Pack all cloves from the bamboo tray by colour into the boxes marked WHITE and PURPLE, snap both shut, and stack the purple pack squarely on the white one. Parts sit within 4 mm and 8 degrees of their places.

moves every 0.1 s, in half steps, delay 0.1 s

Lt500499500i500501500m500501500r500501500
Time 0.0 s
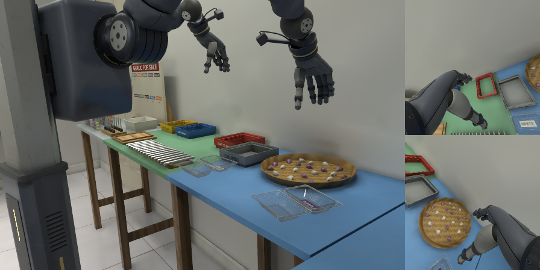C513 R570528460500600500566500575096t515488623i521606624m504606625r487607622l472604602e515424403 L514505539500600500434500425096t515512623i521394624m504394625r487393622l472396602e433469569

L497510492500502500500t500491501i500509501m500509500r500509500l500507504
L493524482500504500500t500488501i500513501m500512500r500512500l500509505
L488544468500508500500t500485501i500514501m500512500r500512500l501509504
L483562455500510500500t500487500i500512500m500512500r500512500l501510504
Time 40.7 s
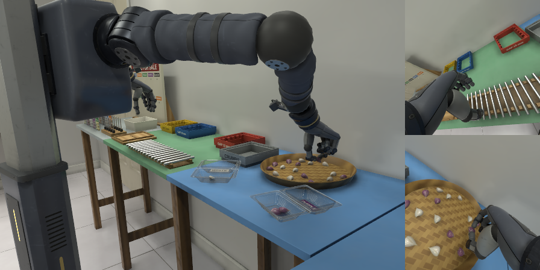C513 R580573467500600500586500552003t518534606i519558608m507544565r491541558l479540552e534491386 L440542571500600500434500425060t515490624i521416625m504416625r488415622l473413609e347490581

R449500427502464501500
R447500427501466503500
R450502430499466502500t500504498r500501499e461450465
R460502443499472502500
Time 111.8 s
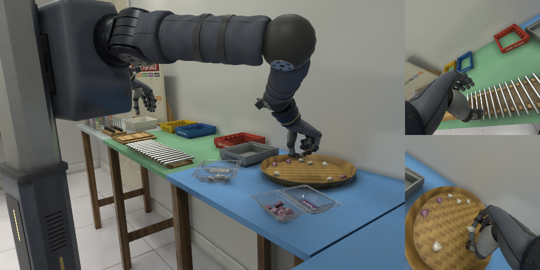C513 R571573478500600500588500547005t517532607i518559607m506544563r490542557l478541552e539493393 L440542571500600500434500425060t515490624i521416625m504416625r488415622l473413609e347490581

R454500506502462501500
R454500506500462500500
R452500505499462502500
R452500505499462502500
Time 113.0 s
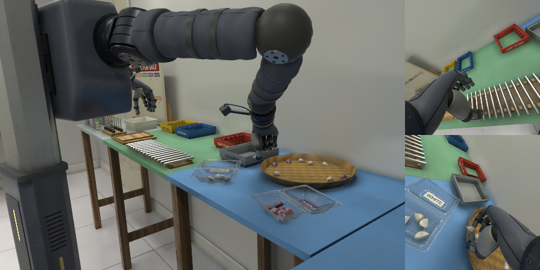C513 R538573482500600500517500599005t517532607i518559607m506544563r490542557l478541552e535490386 L440542571500600500434500425060t515490624i521416625m504416625r488415622l473413609e347490581

R452500505500460500500
R454500506500460500500
R454500506500462500500
R452500505500462500500t500504497i500497500l500500499
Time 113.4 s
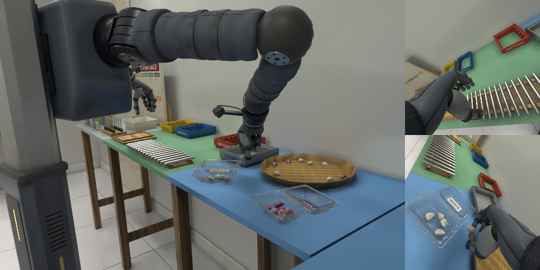C513 R529573483500600500491500600005t517532607i518559607m506544563r490542557l478541552e535490388 L440542571500600500434500425060t515490624i521416625m504416625r488415622l473413609e347490581

R452500505500462500500
R453500508500460500500e516500524
R453500508500460500500e516500524
R454500506500462500500
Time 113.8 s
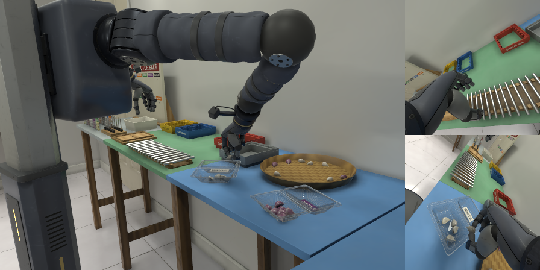C513 R519573485501600500462500593005t517532607i518560608m506544563r490542556l478541551e538491391 L440542571500600500434500425060t515490624i521416625m504416625r488415622l473413609e347490581

R453504503499462502500
R454508506499462502500
R456514507500464500500
R463528505500470500500
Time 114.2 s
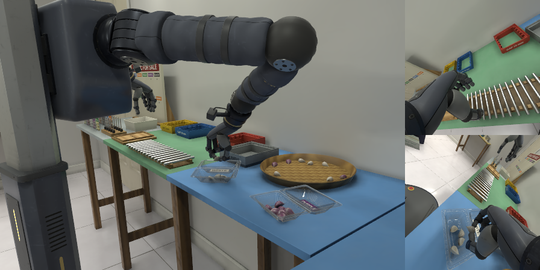C513 R508575486500600500437500578005t517532607i518560608m506544563r490542556l478541551e541493397 L440542571500600500434500425060t515490624i521416625m504416625r488415622l473413609e347490581

R471542502500476500500
R484542502
R496534500
R500520500500500500500
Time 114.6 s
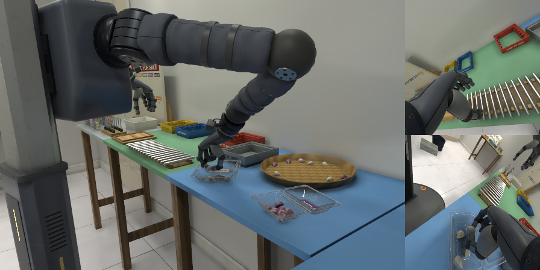C513 R503583486500600500427500568005t517532607i518560608m506544563r490542556l478541551e543498404 L440542571500600500434500425060t515490624i521416625m504416625r488415622l473413609e347490581

R501506498
hold
hold
R500498500t501502498
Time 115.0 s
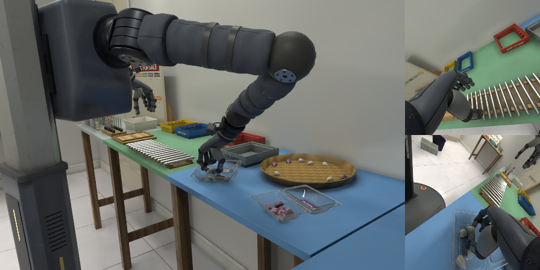C513 R503584486500600500427500568005t517532607i518560608m506544563r490542556l478541551e543499405 L440542571500600500434500425060t515490624i521416625m504416625r488415622l473413609e347490581

Rt500501499i500499499
R500496500t500499500i500501500
R500494500t500498500i500502500
R502478501t500496500i500503500
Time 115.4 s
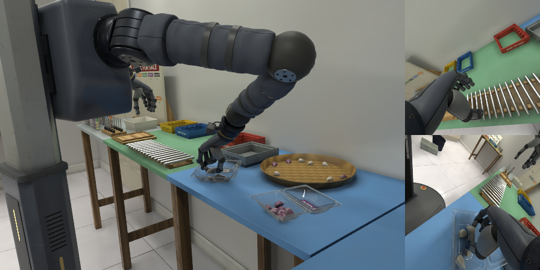C513 R503584486500600500427500568006t517532607i518561608m506544563r490542556l478541551e543499405 L440542571500600500434500425060t515490624i521416625m504416625r488415622l473413609e347490581

R507462499500504500500t499495500i499505500m500500501
R519458495500518500500t499493500i499509500m500499505r500499504l501498502
R533462490500530500500m500500506l501498505
R540474489500536500500m500500506r500497504
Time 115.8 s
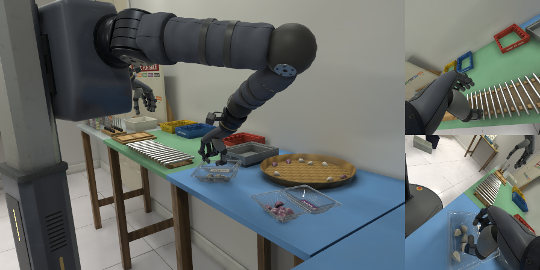C513 R506576486500600500434500575016t516525607i517568608m506544567r490542559l478540553e542496401 L440542571500600500434500425060t515490624i521416625m504416625r488415622l473413609e347490581

R542486488499538502500m500500506r500499505
R544494489500538500500r500500505l500500502
R544498489500538500500
R542500490500538500500m500500501r500500502l500500502
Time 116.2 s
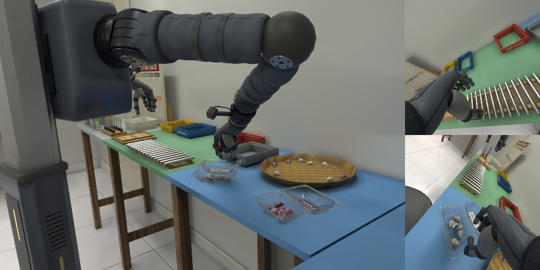C513 R516573483500600500457500590019t516523607i517571608m506544573r490540565l478539557e538492392 L440542571500600500434500425060t515490624i521416625m504416625r488415622l473413609e347490581

R544500489500538500500
R544500489500538500500l501500502
R544500489501538498500
R542500488501538498500
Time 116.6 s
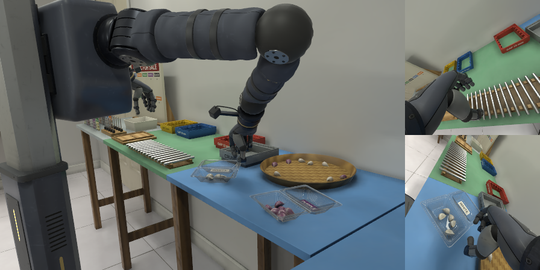C513 R526573481500600500485500599019t516523607i517571608m506544574r490540566l479539559e535490387 L440542571500600500434500425060t515490624i521416625m504416625r488415622l473413609e347490581

R542500488500538500500
R543500491500538500500
R544500489500538500500
R544500489500538500500
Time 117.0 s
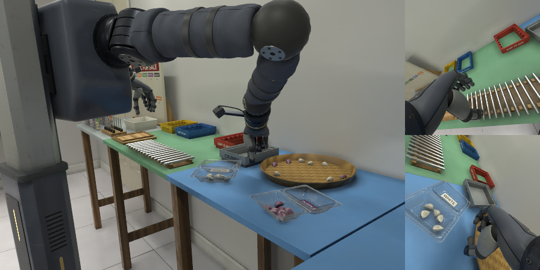C513 R536573478500600500518500598019t516523607i517571608m506544574r490540566l479539559e533488383 L440542571500600500434500425060t515490624i521416625m504416625r488415622l473413609e347490581

R544500489500538500500
R542500488500538500500
R542500488500538500500
R543500491498540499500
